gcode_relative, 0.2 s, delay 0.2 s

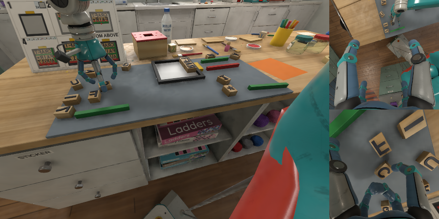R 565 -144 52, 0 0 -100, 97 -26 -1, 68, tips 0 -98 105, 30 0 123, 0 -17 79, -35 0 123. L 488 63 540, -1 0 -100, 0 -100 0, 126, tips 0 73 123, 73 0 123, 0 -73 123, -73 0 123. Base. Head -42 45. Camera 138 -54 275, 53 -47 -71, -67 -74 0

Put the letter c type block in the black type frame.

T1 G91 G1 X0.2 Y0.8 Z-3.9 A0.0 B0.0 C0.0 S67.8
